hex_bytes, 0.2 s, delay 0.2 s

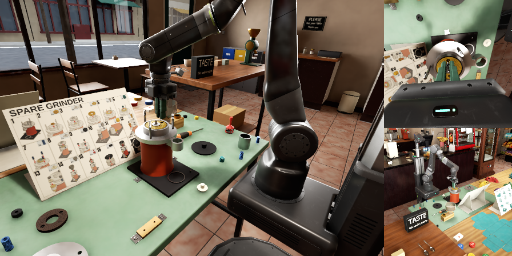R -98 290 706, 0 100 0, 77 0 -64, 8. Base. Camera 515, 2 43 90, 100 -5 0

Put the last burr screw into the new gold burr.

7FA803851800800800FF5800800800
